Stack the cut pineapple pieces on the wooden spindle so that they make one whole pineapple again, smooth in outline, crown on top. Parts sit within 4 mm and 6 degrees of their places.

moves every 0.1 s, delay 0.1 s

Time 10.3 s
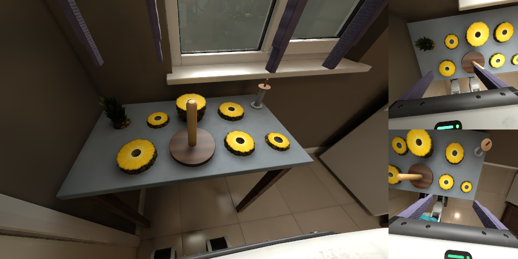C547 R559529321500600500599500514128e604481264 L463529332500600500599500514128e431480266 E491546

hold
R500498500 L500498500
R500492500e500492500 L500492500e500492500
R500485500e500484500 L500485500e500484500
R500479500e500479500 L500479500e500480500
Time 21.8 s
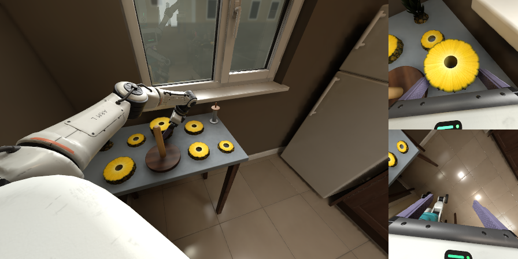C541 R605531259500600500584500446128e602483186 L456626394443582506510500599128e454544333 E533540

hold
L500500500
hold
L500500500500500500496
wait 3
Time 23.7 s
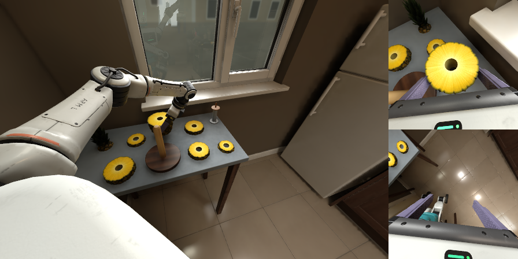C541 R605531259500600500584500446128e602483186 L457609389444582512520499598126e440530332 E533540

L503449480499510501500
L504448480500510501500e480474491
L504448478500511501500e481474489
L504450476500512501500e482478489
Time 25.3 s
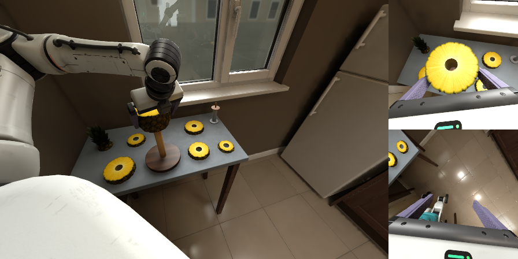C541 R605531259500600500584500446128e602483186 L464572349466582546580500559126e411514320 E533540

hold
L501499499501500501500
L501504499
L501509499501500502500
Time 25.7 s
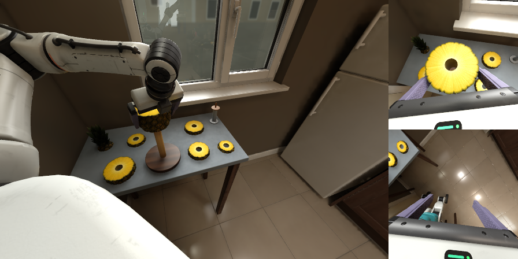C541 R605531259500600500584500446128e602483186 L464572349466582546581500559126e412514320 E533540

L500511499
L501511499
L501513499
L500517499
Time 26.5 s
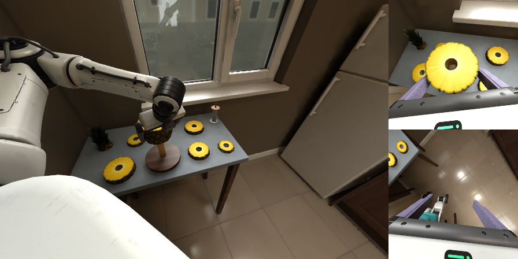C541 R605531259500600500584500446128e602483186 L464593349465582546581501559126e415522324 E533540

L500540500e509514508
L500540499e509514508
L500537499e509516507
L500531499e504522505
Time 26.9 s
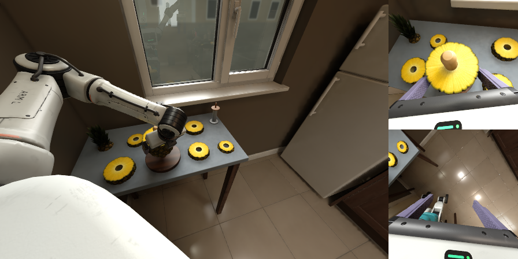C541 R605531259500600500584500446128e602483186 L464612349465582546581501559126e419529327 E533540

L501520499e503515504
L500511499501500500500e501508502
Le502500501
L500499499
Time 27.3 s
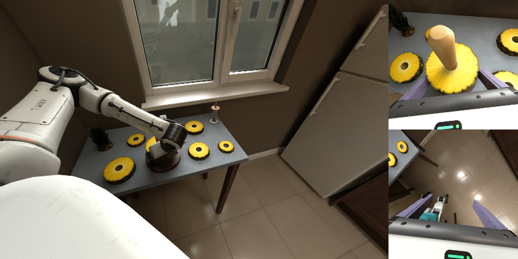C541 R605532259500600500584500446128e602483186 L464621349466581547581500559126e420534328 E533540

hold
hold
L500500500500500500510
hold
hold
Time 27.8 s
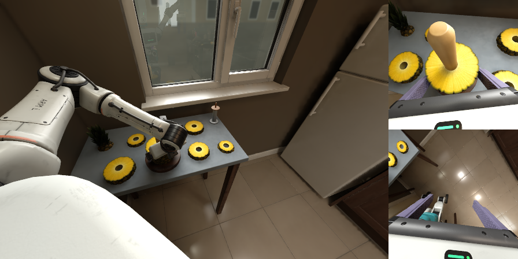C541 R605532259500600500584500446128e602483186 L464621349466582547581500559126e420533328 E533540

hold
hold
hold
hold
L502507496
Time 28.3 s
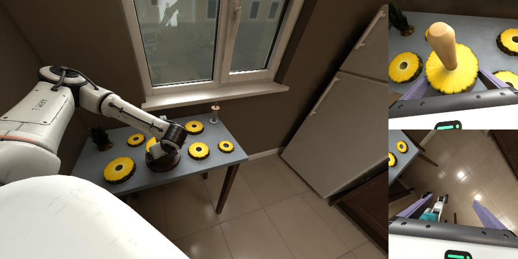C541 R605532259500600500584500446128e602483186 L464621349466581547581500559128e420533328 E533540

L505512492e509509504
L512509484e514514505
L517500477
L516484479
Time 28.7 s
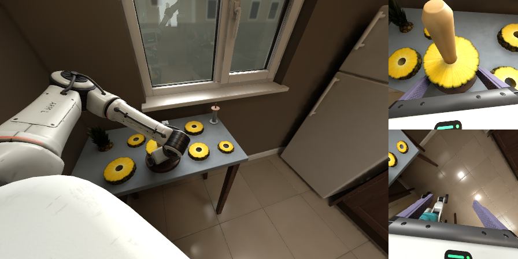C541 R605531259500600500584500446128e602483186 L468623344466581547581500559128e426537331 E533540

L511468486e509482502
L505458492e501475498
L502452498e493474495
L500450500
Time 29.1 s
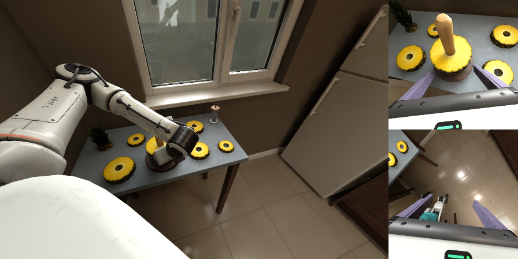C541 R605531259500600500584500446128e602483186 L472609338466581547581500559128e427528330 E533540

L500448500e491472492
L499449500e493463489
L500451500e496457485
L500459500e497463485
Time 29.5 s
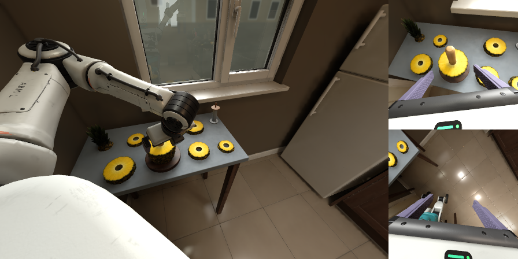C541 R605531259500600500584500446128e602483186 L472587338466582547581500559128e423513325 E533540

L500469500e498473487
L500483501e500485493
Le501495498
hold
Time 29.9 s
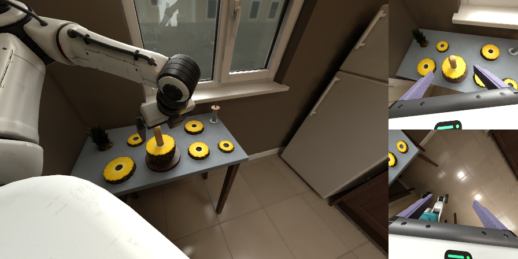C541 R605531259500600500584500446128e602483186 L472575338466582547581500559128e423506321 E533540

hold
hold
B503500494
B508500484
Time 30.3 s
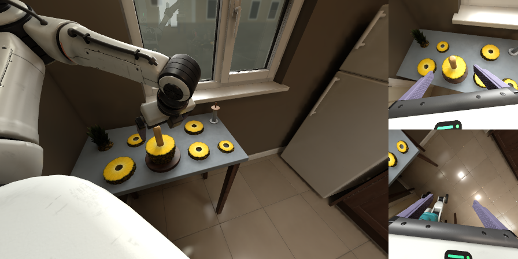C540 R605531259500600500584500446128e602483186 L472576338466581547581500559128e423506322 E533540

B513500472
B518499462
L501500500 B522499452
R501500499 B526499443
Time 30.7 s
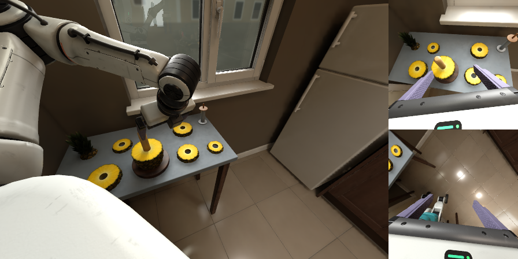C541 R605531259500600500584500446128e602483187 L472576338466581547581500559128e420506319 E533540

L502500500 B530498435
B532498430
B534498426
B535498424
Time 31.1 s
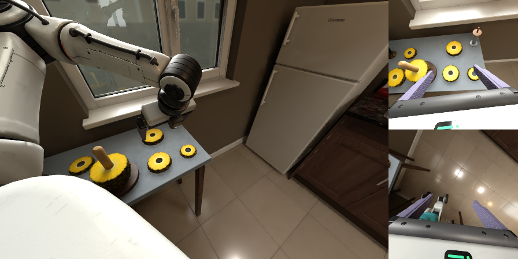C541 R605531258500600500584500446128e602483186 L472576338466581547581500559128e423506321 E533540

R500500499 L500500500500501500500 B536497423
B535497424
B533497427
B531498431
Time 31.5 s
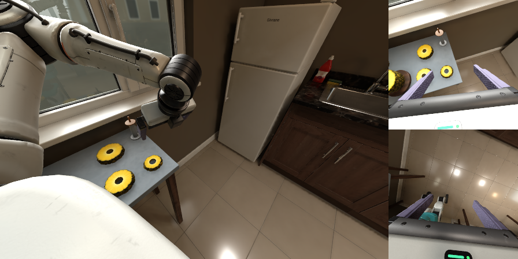C541 R605532258500600500584500446128e602484185 L472576338466581547581500559128e423506321 E533540

B529499437
B525499445
L499500500 B521499455
R499500500 L499499499 B516499465
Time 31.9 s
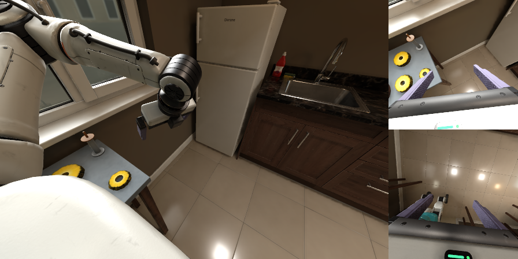C541 R605532258500600500584500446128e602484185 L472576338466582547581500559128e423506321 E533540

B512500475
B506500486
R499499501 L498500500500499500500 B502500497
B500500506
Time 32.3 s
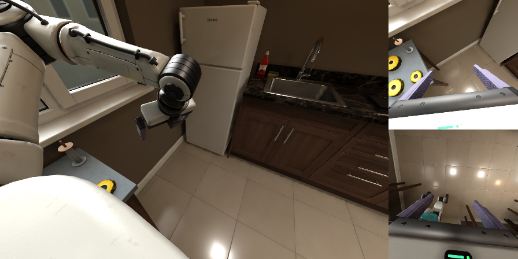C541 R605532259500600500584500446128e602483186 L472576338466581547581500559128e423506321 E533540

B501500513
B503500520
B504500527
L499500500 B505500534
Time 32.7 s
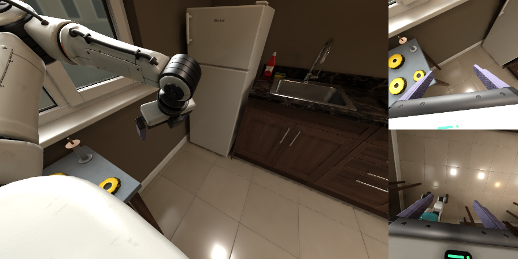C541 R605531259500600500584500446128e602483186 L472576338465581547580500559128e423506321 E533540

B505500541
R499500501 B506500547
B507501552
B507501557
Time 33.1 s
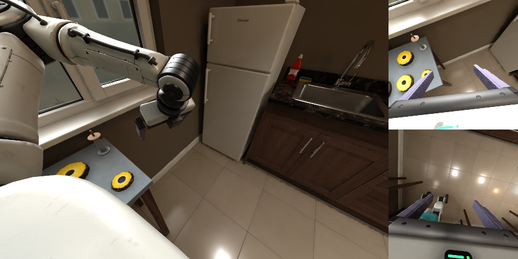C541 R605531259500600500584500446128e602483187 L471575338465581547580500559128e422506322 E533540

B508500563
L499500500 B508500568
B509501571
R500500501 B509501574
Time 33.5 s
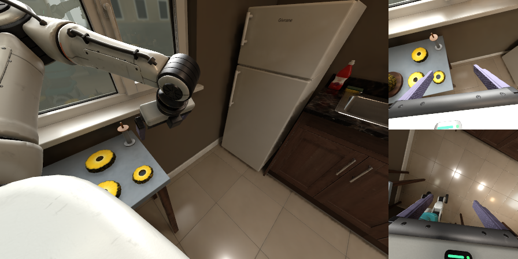C541 R605532259500600500584500446128e602483187 L471575338465581547581500559128e422506321 E533540

B510501578
B510500580
B510500581
B510501582
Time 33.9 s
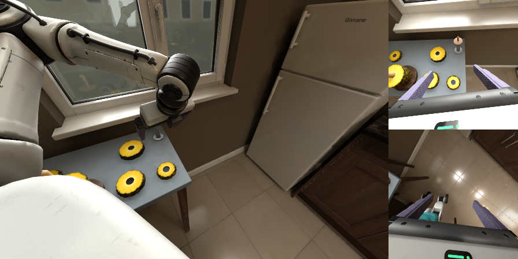C541 R605531259500600500584500446128e601483183 L471576338466582547581500559128e425506323 E533540

B510501583
B510501583
B511501582
B511501581
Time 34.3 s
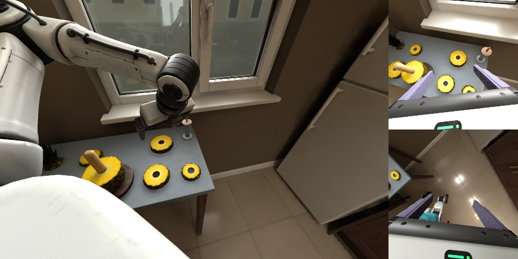C541 R605531259500600500584500446128e601483183 L471575338466582547581500559128e425506323 E533540

B510501579
B509501576
B509500572
B508500569
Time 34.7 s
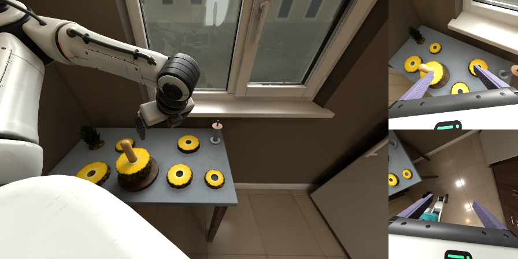C541 R605531259500600500584500446128e602483187 L471576338466582547581500559128e422506321 E533540

B508500565
B507501560
B507501554
R500500499 B506500548
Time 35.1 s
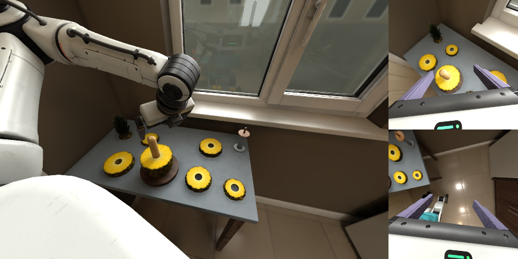C541 R605531259500600500584500446128e602483187 L471576338466582547581500559128e422506321 E533540

B505500542
B504500536
B504500530
L501500500 B503500523
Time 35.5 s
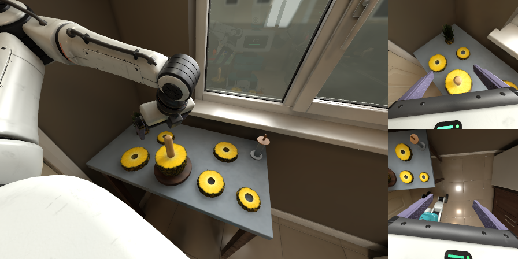C541 R605531259500600500584500446128e602483186 L471575338466582547581500559128e422506321 E533540

B502500516
R501500498 B501500508
hold
hold
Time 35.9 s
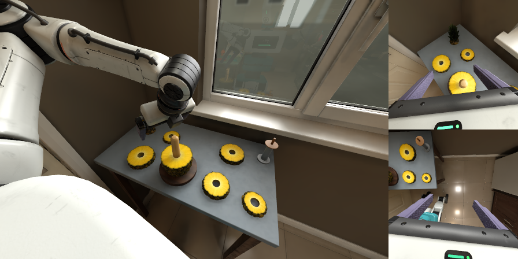C541 R605531259500600500584500446128e602483186 L472575338465581547580500559128e423506321 E533540

hold
hold
L491511503497500497500
L482523506493500495500
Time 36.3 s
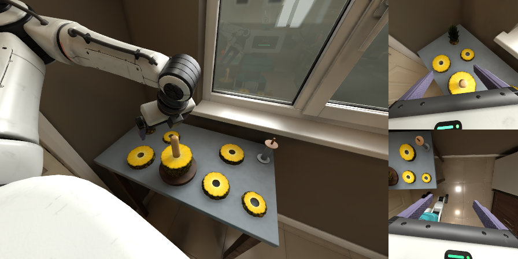C541 R605532259500600500584500446128e602483186 L470577339467583545580500559128e420508321 E533540

L474533508490500493500
L471537508488500491500
L470539508488500490500
L470538509488500491500
